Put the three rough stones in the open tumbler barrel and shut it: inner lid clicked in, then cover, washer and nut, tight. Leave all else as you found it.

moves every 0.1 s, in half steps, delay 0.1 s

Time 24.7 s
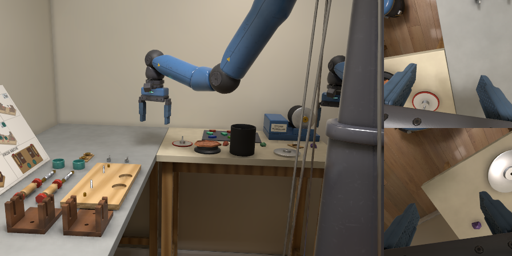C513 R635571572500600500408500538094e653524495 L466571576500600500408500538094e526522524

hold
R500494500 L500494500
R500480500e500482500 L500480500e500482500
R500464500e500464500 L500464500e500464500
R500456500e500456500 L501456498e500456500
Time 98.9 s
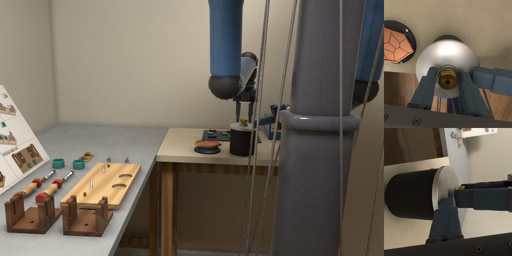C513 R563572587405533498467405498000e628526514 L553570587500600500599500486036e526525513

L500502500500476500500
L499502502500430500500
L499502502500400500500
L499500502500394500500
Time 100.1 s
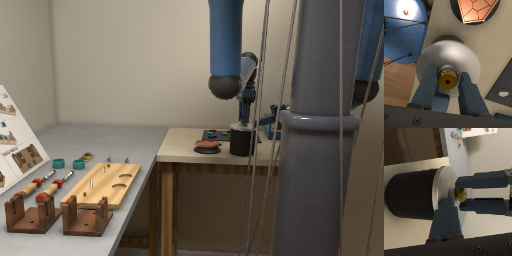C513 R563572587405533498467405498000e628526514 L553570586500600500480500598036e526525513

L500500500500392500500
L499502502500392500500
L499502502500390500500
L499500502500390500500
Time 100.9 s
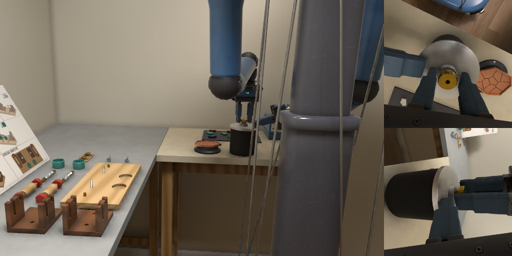C513 R563572587405533498467405498000e628526514 L553570586500600500405500470036e526526513

L499502502500392500500
L499502502501392498500
L499500502501390498500
L499500502500390500500
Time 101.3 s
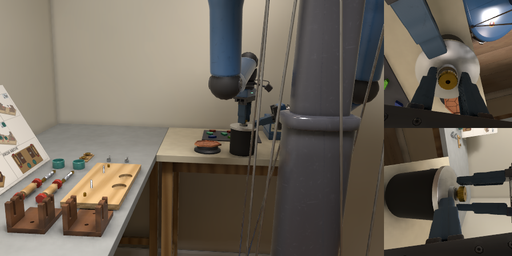C513 R563572587405533498467405498000e628526514 L553570586500600500458500409036e525526513

L501500503500392500500
L501500503500392500500
L499500502500392500500
L499502502500392500500
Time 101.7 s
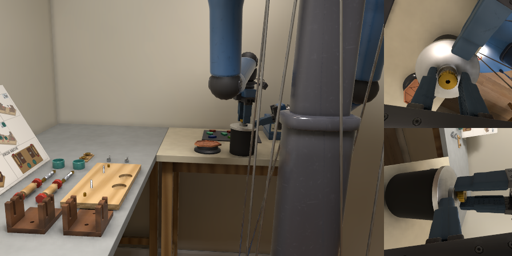C513 R563572587405533498467405498000e628526514 L553570586500600500539500408036e526526513

L499502502500416500500
L499500502500460500500
hold
hold
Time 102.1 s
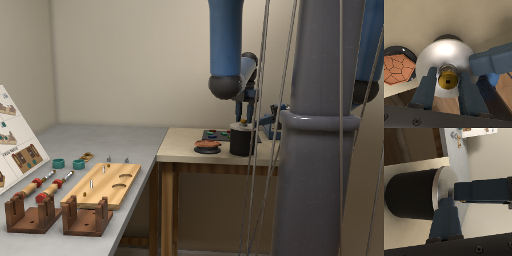C513 R563572587405533498467405498000e628526514 L553570586500600500584500446036e525526513

hold
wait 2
L501504503
hold
hold
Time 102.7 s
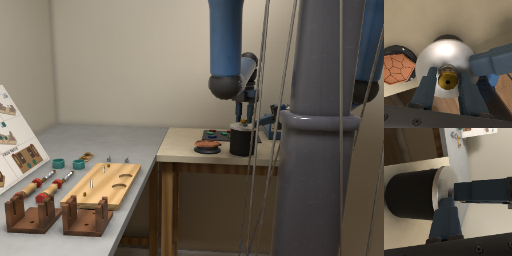C513 R563572587405533498467405498000e628526514 L553570586500600500584500446036e525526513

L499500502
hold
L499500502500500500465
hold
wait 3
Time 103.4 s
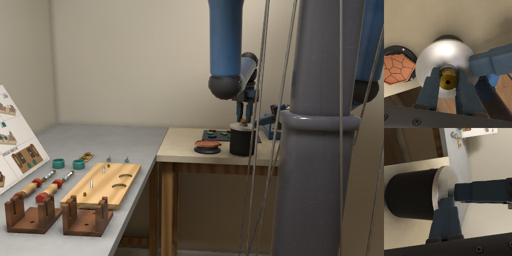C513 R563572587405533498467405498000e628526514 L553570586500600500584500446027e525526513

hold
L499502502498508499500
L499502502498546499500
L499502502500586500500
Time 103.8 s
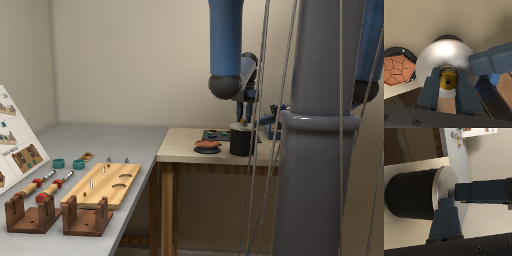C513 R563572587405533498467405498000e628526514 L553570586500600500580500439027e526526513

L499502502500604500500
L499502502500608500500
L499502502500610500500
L499502502500610500500
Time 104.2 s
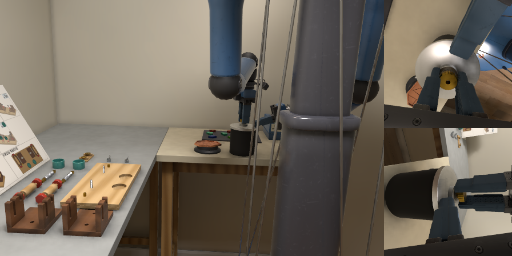C513 R563572587405533498467405498000e628526514 L553570586500600500513500401027e525526513

L499502502500608500500
L499502502500608500500
L499502502500608500500
L499502502500608500500
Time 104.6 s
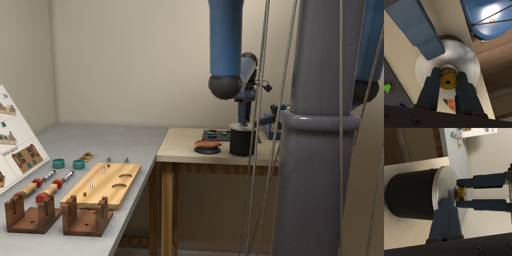C513 R563572587405533498467405498000e628526514 L553570586500600500435500424027e525526513

L499502502500608500500
L499502502500610500500
L499500502500610500500
L499500502500608500500
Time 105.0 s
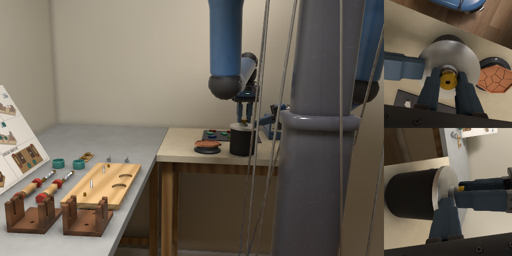C513 R563572587405533498467405498000e628526514 L553570586500600500400500497027e525526513

L501500503500608500500
L501500503500608500500
L501500503500610500500
L501500503500610500500
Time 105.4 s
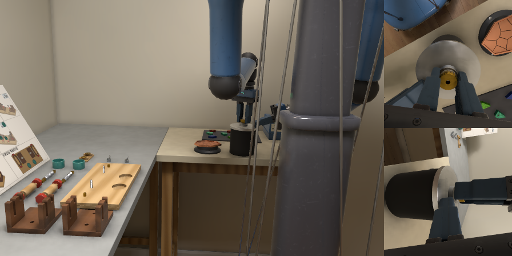C513 R563572587406533498467405498000e628526514 L553570586500600500431500572027e526526513

L501500503500608500500
L499500502500608500500
L499500502500610500500
L501500503500608500500
